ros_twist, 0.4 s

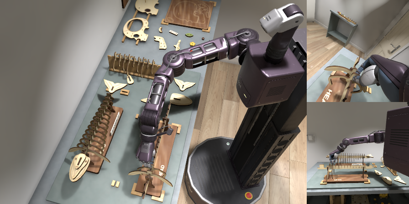R 543 176 168, -11 14 -98, 54 84 6, 0, tips 12 36 104, 14 46 105, 6 37 53, -9 36 47, -19 35 43. Base. Camera 637 659 1289, -12 -57 -81, -98 21 0

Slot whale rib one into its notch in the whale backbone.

twist: {linear: {x: -0.004, y: -0.005, z: 0.004}, angular: {x: 0.00, y: 0.00, z: 0.00}}
gripper: {position: 0.000}
thumb: {thumb_x: -0.019, thumb_y: -0.062, thumb_z: 0.025}
index: {index_x: -0.006, index_y: 0.058, index_z: 0.026}
middle: {middle_x: 0.000, middle_y: 0.000, middle_z: 0.000}
ring: {ring_x: 0.000, ring_y: 0.000, ring_z: 0.000}
little: {little_x: 0.000, little_y: 0.000, little_z: 0.000}
cmd_vel: {linear: {x: 0.000, y: 0.000}, angular: {z: 0.000}}
